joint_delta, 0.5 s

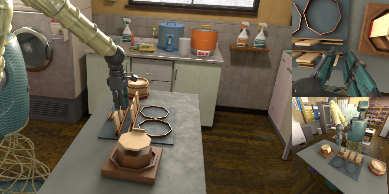R joints 160 30 11 123 -49 -42 71, 630 -290 182, 15 3 -99, -56 -82 -10, 24. Torso joints 539. Camera 428 -1408 724, 25 88 -40, 97 -25 4

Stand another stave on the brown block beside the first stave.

R507443477509571545672500
